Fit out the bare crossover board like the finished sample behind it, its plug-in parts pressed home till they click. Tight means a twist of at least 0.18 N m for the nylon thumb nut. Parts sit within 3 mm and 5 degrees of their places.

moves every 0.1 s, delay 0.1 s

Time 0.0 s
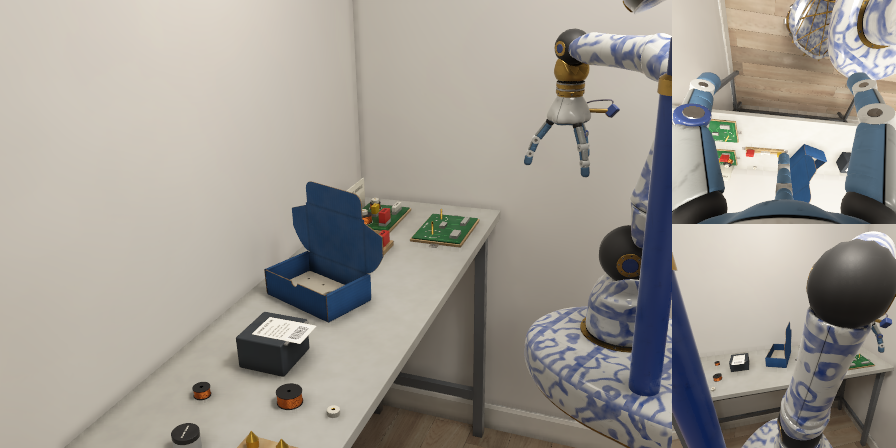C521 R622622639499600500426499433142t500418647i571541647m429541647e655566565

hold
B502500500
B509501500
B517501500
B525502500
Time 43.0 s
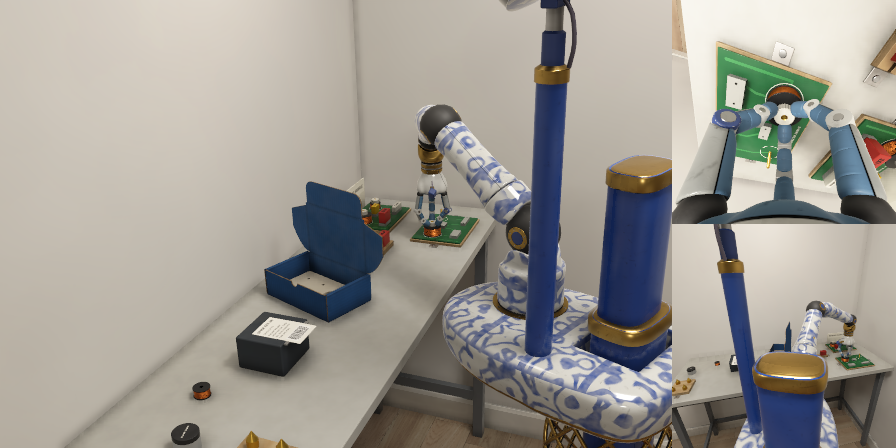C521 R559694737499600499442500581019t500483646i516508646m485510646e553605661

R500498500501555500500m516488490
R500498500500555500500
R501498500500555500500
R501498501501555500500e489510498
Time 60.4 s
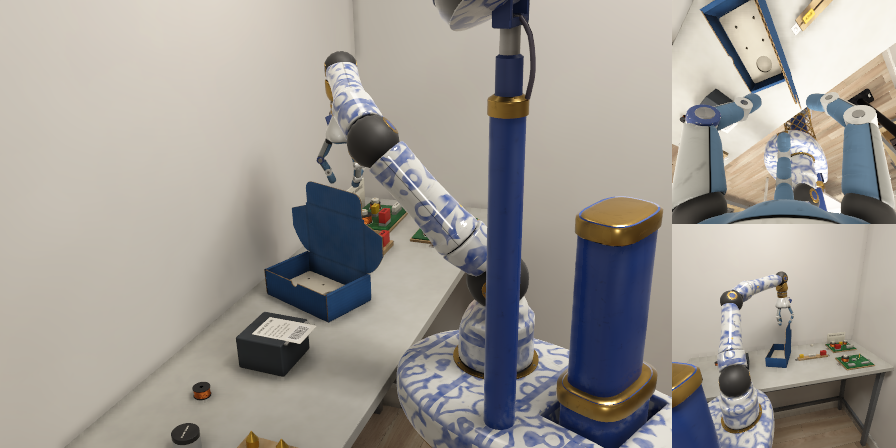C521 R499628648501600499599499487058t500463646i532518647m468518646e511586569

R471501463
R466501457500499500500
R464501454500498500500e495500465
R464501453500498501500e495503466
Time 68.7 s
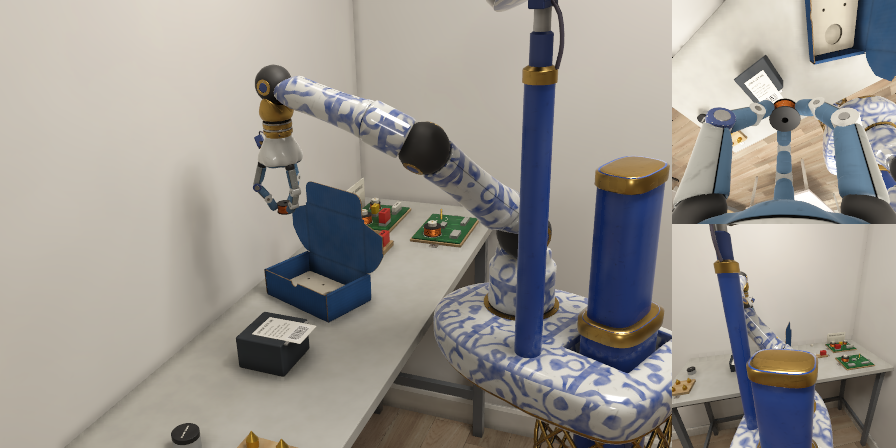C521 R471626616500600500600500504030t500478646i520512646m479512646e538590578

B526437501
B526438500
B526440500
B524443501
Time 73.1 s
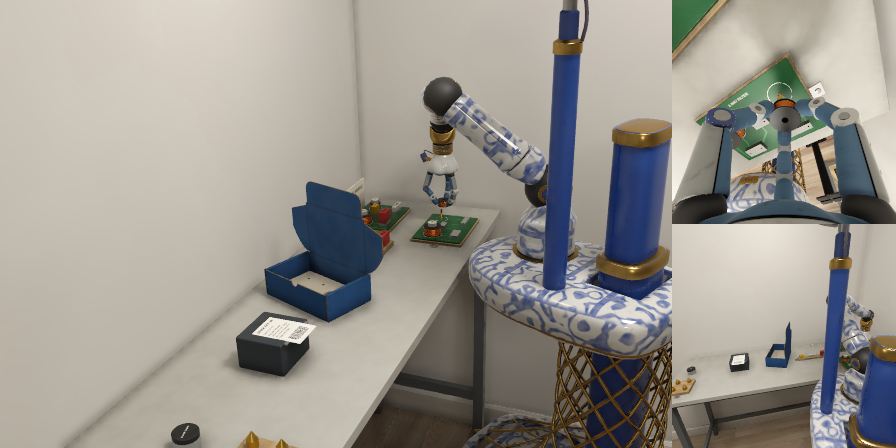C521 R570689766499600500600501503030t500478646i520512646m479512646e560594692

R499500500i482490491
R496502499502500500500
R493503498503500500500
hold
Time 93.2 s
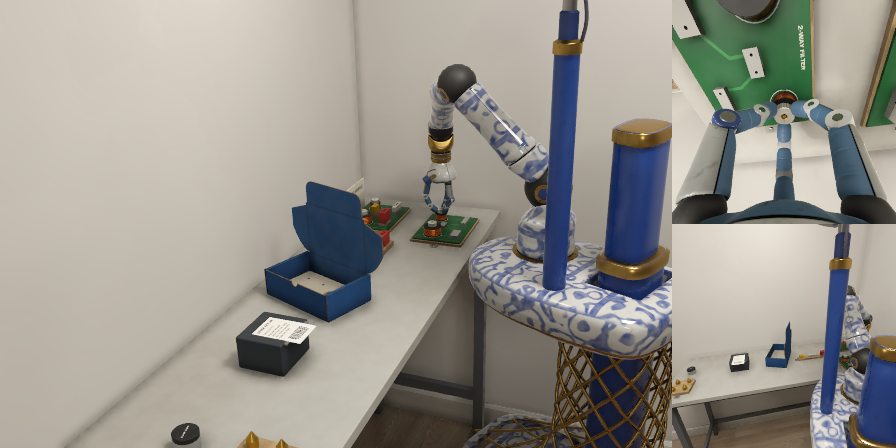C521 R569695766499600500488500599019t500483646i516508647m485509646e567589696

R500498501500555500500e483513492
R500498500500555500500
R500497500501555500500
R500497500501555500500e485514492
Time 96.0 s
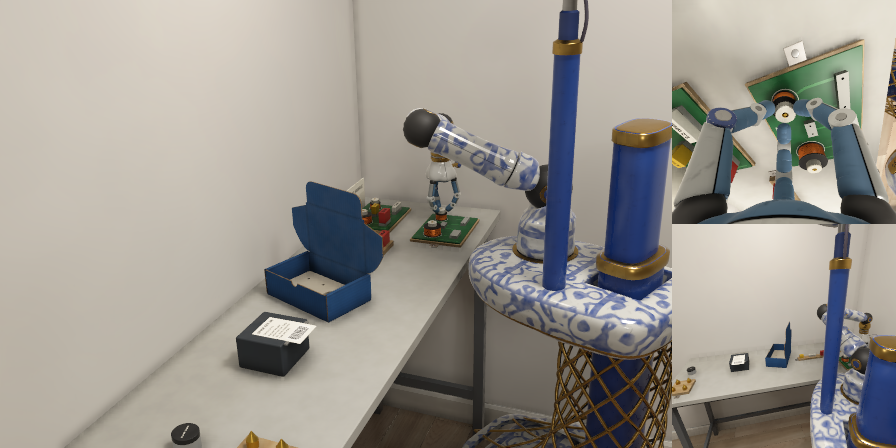C521 R569695766498600499544500410028t500478646i520511647m481511646e548610690

R500500499500445499500i501501500
R500499500500445500500e509485503
R501500500499446500500i499500500
R500500500499446499500
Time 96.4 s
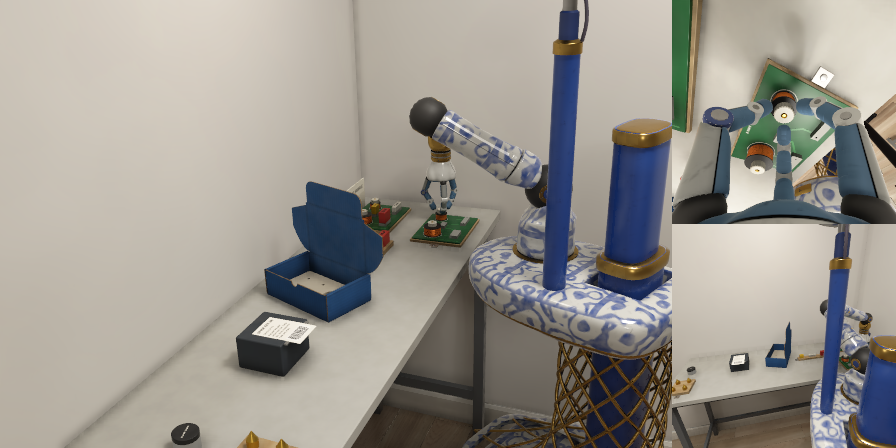C521 R569695766499600499596501472032t500476646i521512647m480512646e553603691

R501500500500445500500e512485504
R501500500500445500500
R500500500500446500500
R500500500500446500500e514485505
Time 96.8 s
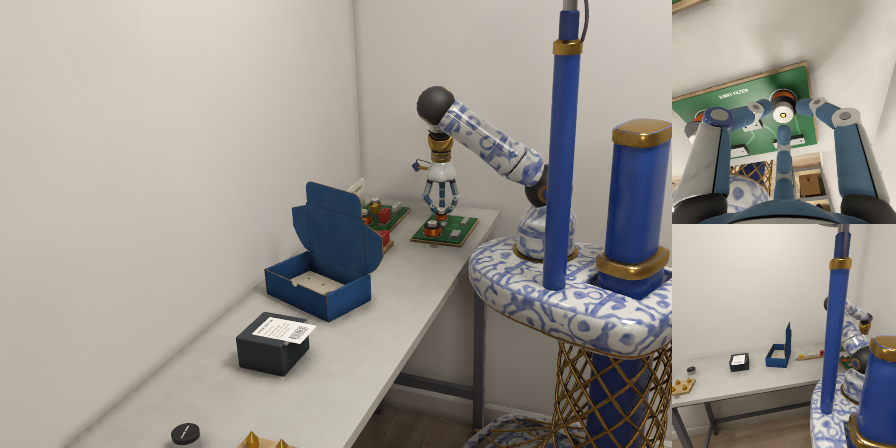C521 R569695766499600499585501553032t500476646i521512646m480512646e559596693

R501500500500445500500
R500499500500445500500
R500499500500445500500e514488506
R500500500500446499500
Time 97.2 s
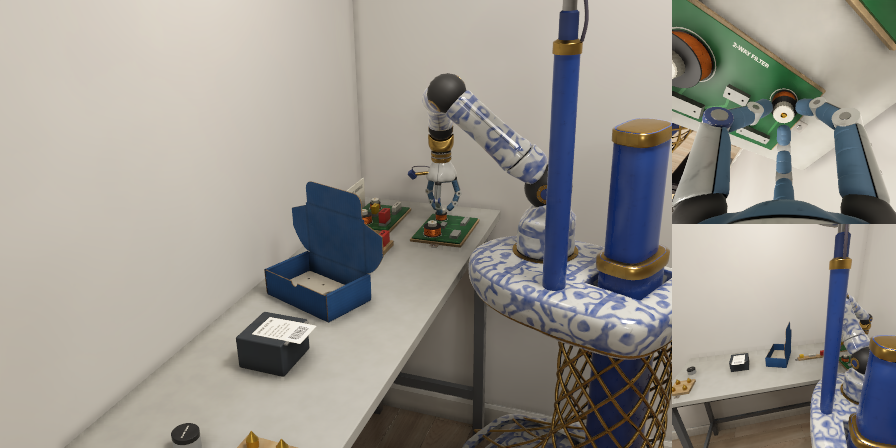C521 R569695766499600500507500600032t500476646i521512646m480512646e565590695

R500501500500446499500
R500500500499445500500
R501499500499445500500e515491508
R500500500500446500500
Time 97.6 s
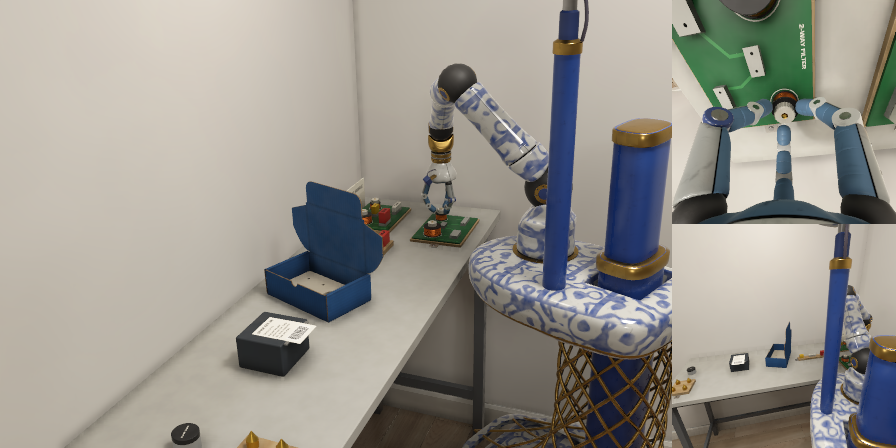C521 R569695766499600500431500572032t500476646i521512646m480512646e573586699

R500501500500446500500
R500500500500446500500
R500499500500448500500e513495507
R500499500500459500500
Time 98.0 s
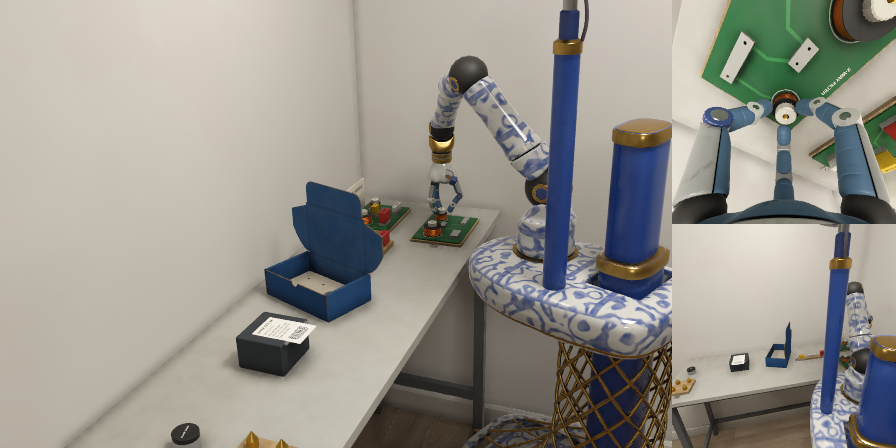C521 R569695766499600500400499508032t500476646i521512646m480512646e579582702

R500500500500472500500
R500500500500486500500
hold
hold
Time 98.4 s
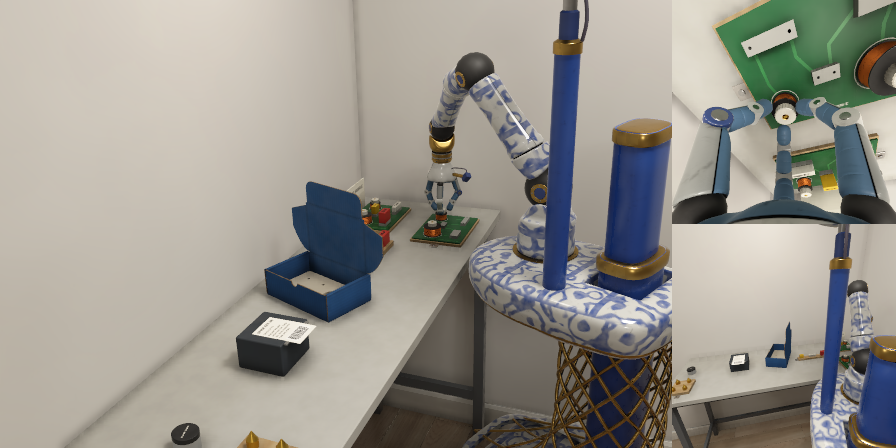C521 R569695766498600500404498473032t500476646i521512646m480512646e582582703

hold
Rt500504500i496497500m504498500
hold
R499500499500501500500t500504500
R499500499500502500500t500504500i496498500m504498500
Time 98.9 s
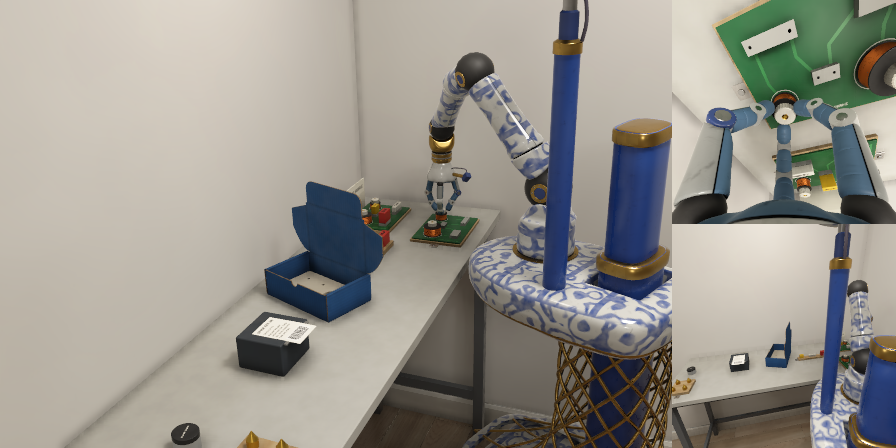C521 R569695766498600500404498474024t500480646i518510647m483510646e581582703

R500500500500505500500t500504500i495498500m504498500
R500500500500510500500t500499500i499500500m501500500
R500500500500520500500t500505498i492496496m507496496
R500500500500531500500t500511495i485492492m514491492
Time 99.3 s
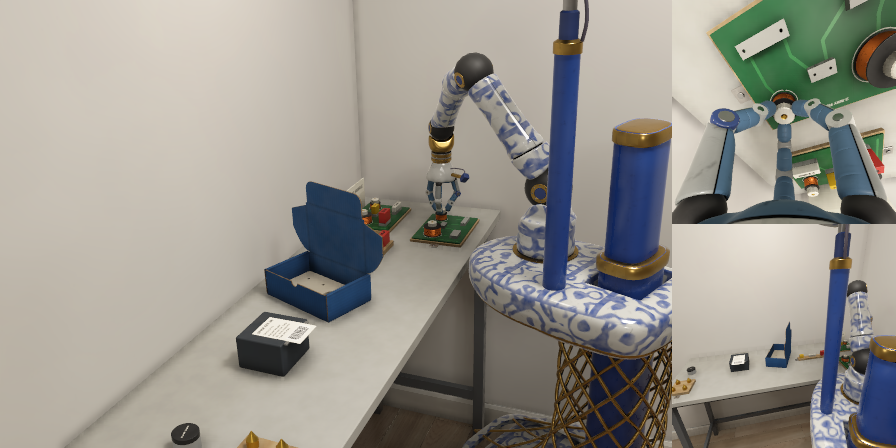C521 R568695766499600500400499491022t500481647i517509647m484510647e580582702

R500499500500542500500t500515493i481490489m518488489
R500499500500551500500i481491489m517487489e483508492
R500499500500554500500
R500498500500555500500
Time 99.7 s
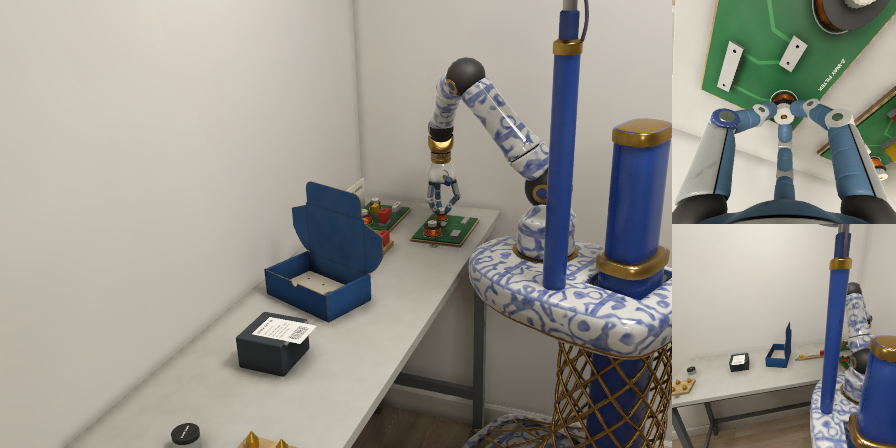C521 R568695766499600500419499559019t500482646i515508646m485510646e574585699

R501498500500555500500
R501498500500554500500e483511491
R501498500501554500500
R501498500501555500500
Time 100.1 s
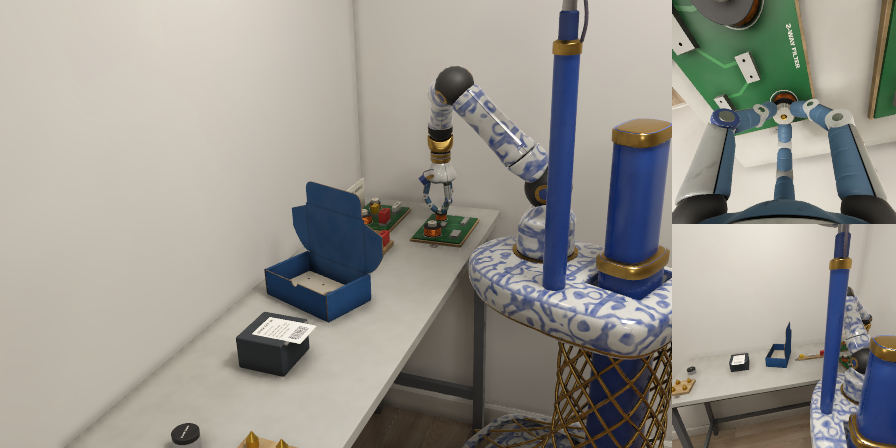C521 R568695766500600500500500600019t500482646i515508646m485510646e566590696

R501498500500555500500i482492489m516487489
R500498500500555500500e484514493
R500498500501555500500
R501497500501555500500
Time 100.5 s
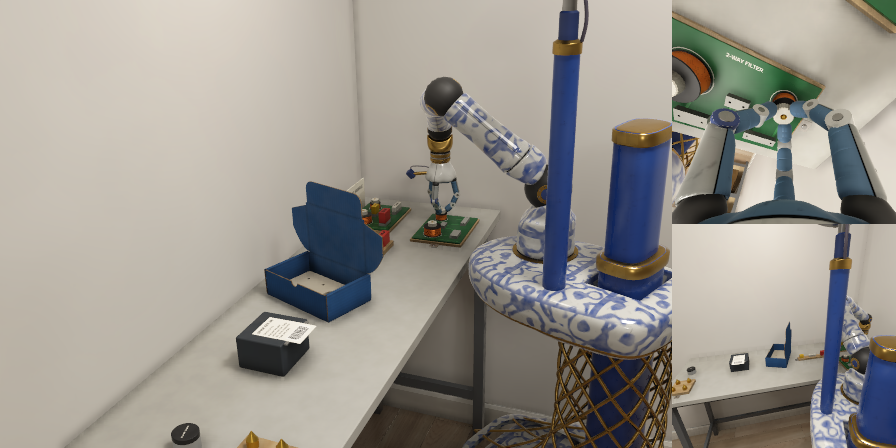C521 R568695766500600499575501566019t500482646i515508646m485509646e559596693

R501497500500554501500e486515494
R500497500500554501500
R500497500501555500500i482493490m516486489
R500497500501555500500
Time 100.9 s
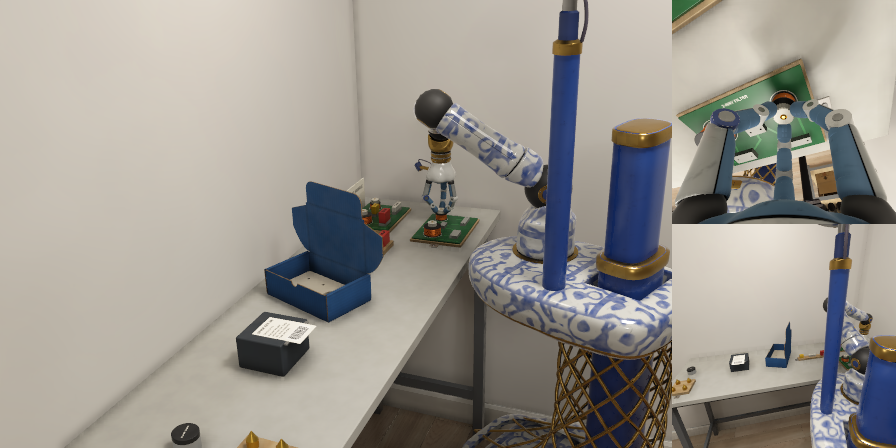C521 R569696766499600499600501499019t500482646i515508646m485509646e554603692

R500497499500555500500e488516495
R500497499500555500500
R499497500500554500500
R499497500500554500500e491515496
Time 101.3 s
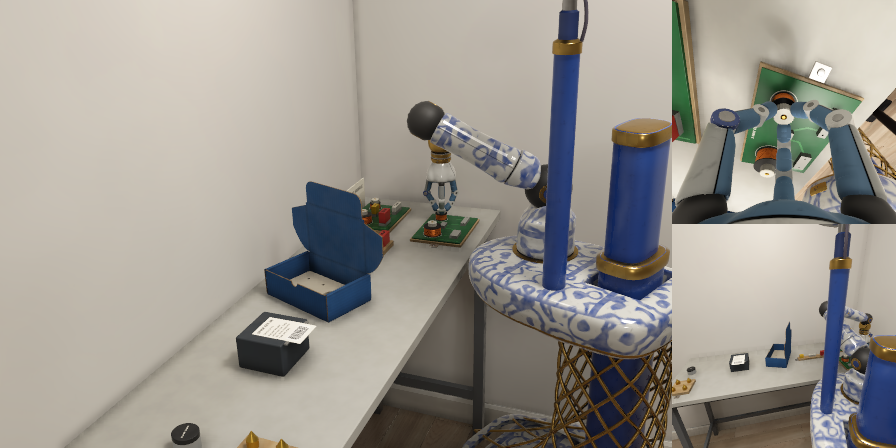C521 R569696766499600499559500419019t500483646i515509646m484509646e549609690

R499497500501555500500
R499497500501553500500
R499497500500541501500e495510498
R499497500500527501500
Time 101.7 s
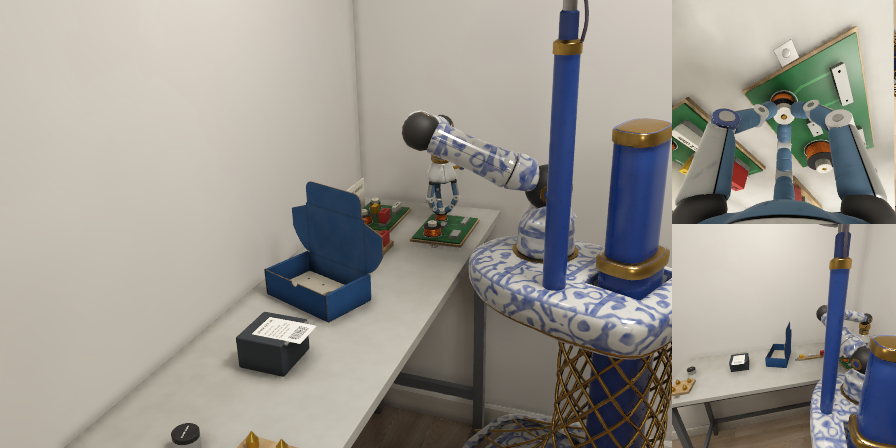C521 R569696766498600499498499400019t500483646i515509646m485509646e546615689

R499496500500514500500
hold
R499497500
hold
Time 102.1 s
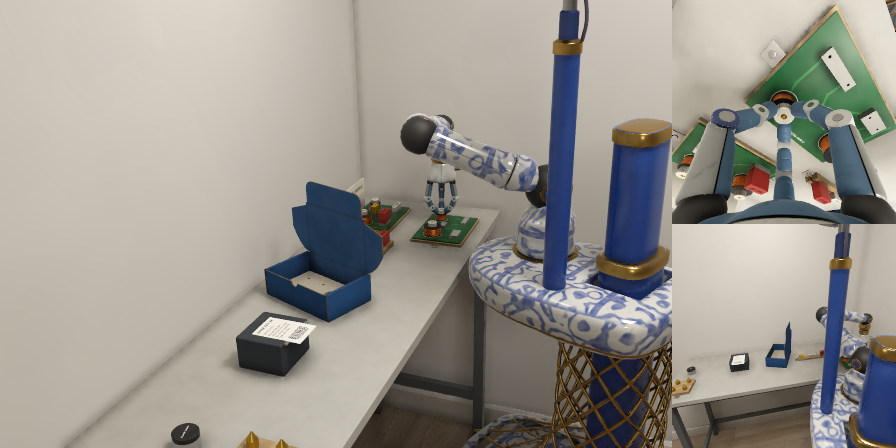C521 R569696766499600499485499401020t500482646i515509646m484509646e545616689

Rt500510495i487493493m512489493
Rt500504499i495498498m504496498
R499497500500498500500t500499500i500501500m499500500
R499497500500494500500t500499500i501501500m499501500
R499498500500488500500t500498499i501501499m498501499
R500499500500478500500t500498499i501501499
R501500500500468500500t500497500i502501499m497502500e503494501
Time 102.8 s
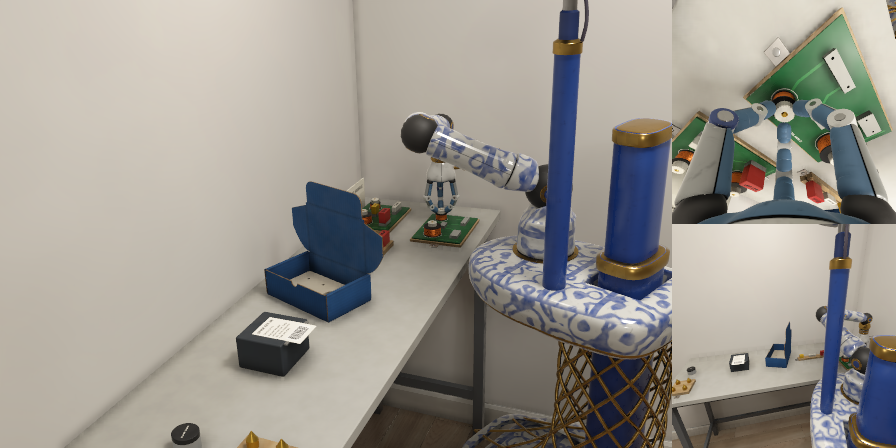C521 R568695766498600499504499400025t500480646i518511647m483510646e546614689

R501500500500458500500
R500500500500450499500i502501500
R500500500500446499500t500499500m498501500e508485503
R501500500500445500500t500499500
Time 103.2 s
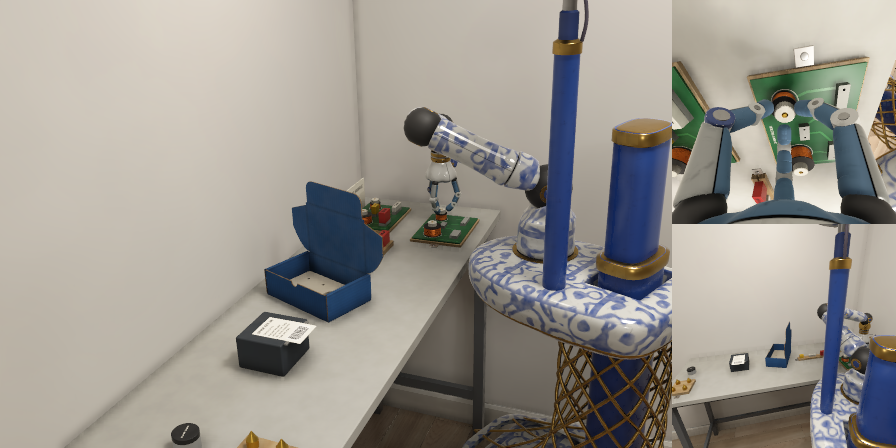C521 R568695766499600499569500428030t500477646i520512646m480512646e549609690

R501500500500445500500t500499500i501500500e509486504
R501500500500446499500
R500500500500446499500
R500499500499445500500e512485505
